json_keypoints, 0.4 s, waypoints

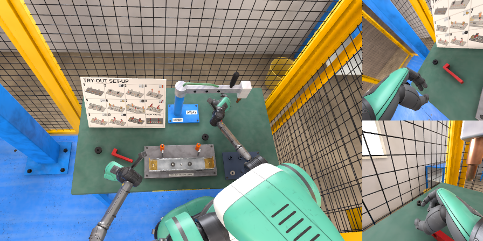R 636 -354 37, 71 -13 -70, 7 -97 25, 22, tips 15 21 124, 15 73 125, 6 43 74, -10 40 66, -22 39 60. L 407 329 171, 0 0 -100, -81 -58 0, 14, tips 15 -33 124, 23 -61 125, 7 -61 125, -10 -41 66, -21 -39 59. Base. Camera 54 286 1336, 37 -26 -89, -43 -90 8
{"right": {"points": [551.0, -338.6, 120.3, 634.3, -333.7, 31.6, 637.1, -374.3, 41.9], "thumb": [15.2, 21.2, 124.0], "index": [15.0, 73.0, 125.4], "middle": [6.1, 43.3, 73.7], "ring": [-10.0, 40.1, 65.8], "little": [-21.5, 38.8, 59.6]}, "left": {"points": [407.2, 328.8, 290.7, 393.4, 319.5, 170.6, 420.8, 339.0, 170.7], "thumb": [14.9, -32.5, 123.8], "index": [23.3, -61.1, 124.8], "middle": [6.6, -61.2, 125.1], "ring": [-9.5, -40.6, 66.4], "little": [-21.3, -39.2, 59.4]}, "base": [0.0, 0.0, 0.000]}

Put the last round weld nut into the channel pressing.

{"right": {"points": [584.0, -396.7, 130.6, 666.4, -388.3, 41.3, 661.7, -429.6, 42.7], "thumb": [15.2, 20.4, 124.0], "index": [14.8, 72.3, 126.1], "middle": [5.8, 43.9, 73.3], "ring": [-10.1, 40.7, 65.4], "little": [-20.8, 38.8, 59.4]}, "left": {"points": [407.4, 328.5, 291.2, 393.8, 319.3, 171.2, 420.9, 338.7, 171.3], "thumb": [15.0, -32.4, 123.8], "middle": [6.6, -61.2, 125.0], "ring": [-9.6, -40.5, 65.9], "little": [-20.8, -39.5, 58.6]}, "base": [0.0, 0.1, 0.000]}
